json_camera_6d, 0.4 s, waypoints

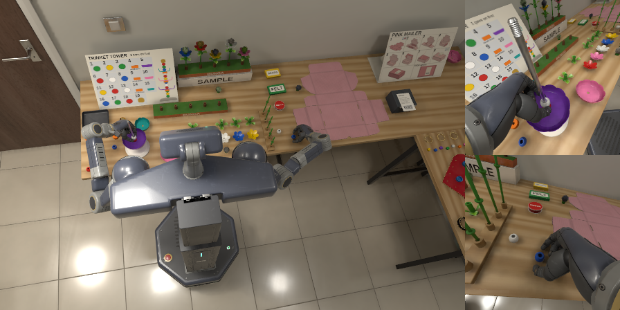R 335 -101 1907, -50 32 81, 8 -91 41, 25, tips 15 19 124, 15 75 125, 6 43 74, -10 40 66, -21 39 60. L -479 -90 1704, 32 51 80, -34 85 -41, 10, tips 16 -28 124, 15 -62 125, 7 -43 68, -10 -42 60, -21 -41 54. Base. Camera 1685, 8 -40 -91
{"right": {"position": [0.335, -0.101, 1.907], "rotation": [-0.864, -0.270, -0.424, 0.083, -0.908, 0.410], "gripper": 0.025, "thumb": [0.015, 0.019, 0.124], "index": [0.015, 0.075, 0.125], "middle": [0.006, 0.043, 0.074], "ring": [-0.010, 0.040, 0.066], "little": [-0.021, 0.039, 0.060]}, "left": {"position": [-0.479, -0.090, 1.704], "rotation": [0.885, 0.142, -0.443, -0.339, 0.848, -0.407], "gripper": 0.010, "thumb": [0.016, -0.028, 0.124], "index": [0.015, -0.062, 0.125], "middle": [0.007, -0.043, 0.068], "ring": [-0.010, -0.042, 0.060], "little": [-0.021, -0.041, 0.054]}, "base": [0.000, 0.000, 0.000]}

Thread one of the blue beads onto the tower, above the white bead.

{"right": {"position": [0.334, -0.100, 1.908], "rotation": [-0.864, -0.271, -0.424, 0.083, -0.908, 0.411], "gripper": 0.020, "thumb": [0.015, 0.023, 0.124], "index": [0.015, 0.070, 0.125], "middle": [0.006, 0.044, 0.075], "ring": [-0.010, 0.040, 0.066], "little": [-0.021, 0.039, 0.060]}, "left": {"position": [-0.479, -0.090, 1.703], "rotation": [0.886, 0.142, -0.442, -0.339, 0.848, -0.406], "gripper": 0.000, "thumb": [0.016, -0.031, 0.124], "index": [0.015, -0.060, 0.125], "middle": [0.007, -0.044, 0.068], "ring": [-0.010, -0.042, 0.060], "little": [-0.021, -0.041, 0.054]}, "base": [0.000, 0.000, 0.000]}
